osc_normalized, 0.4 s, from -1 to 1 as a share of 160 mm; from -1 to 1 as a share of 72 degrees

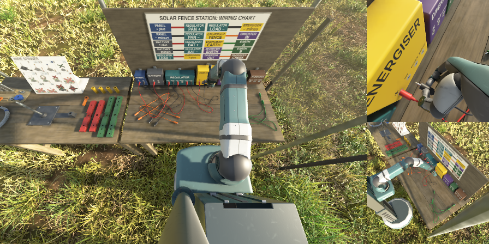R 749 -2 97, 43 57 -70, 6 -79 -61, 2, tips 18 35 106, 18 57 108, 7 45 63. Base. Head 0 64. Camera 2 173 896, 44 0 -90, 0 -100 0

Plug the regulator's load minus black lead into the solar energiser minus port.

[0.092, 0.015, -0.149, 0.010, 0.028, -0.024, 1.00, 0.000, 0.000, 0.000, 0.000, 0.000, 0.000, 0.000, 0.000, 0.000, 0.000, 0.000, 0.000, 0.000, 0.000]
